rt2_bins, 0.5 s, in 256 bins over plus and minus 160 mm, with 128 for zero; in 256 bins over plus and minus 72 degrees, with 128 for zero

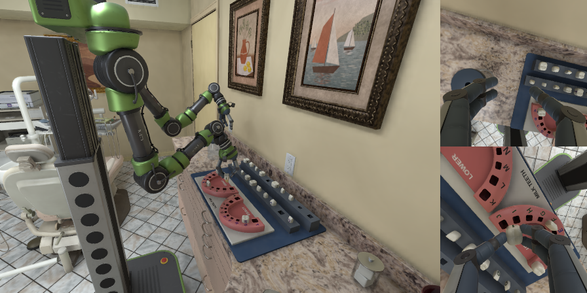R 481 -113 128, -3 -1 -100, -86 51 2, 19, tips 0 -18 144, 12 18 147, -12 18 147. L 634 224 267, 26 0 -97, 13 -99 4, 52, tips 0 35 145, 12 -34 147, -12 -34 147. Base. Camera 108 -921 634, 35 86 -37, 93 -38 1

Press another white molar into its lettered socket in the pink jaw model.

0 125 128 127 127 132 135 247 128 128 128 128 128 128 128 128 128 128 128 128 128 128 128 149 128 128 128 128 128 128 128 128 128 128 128 128
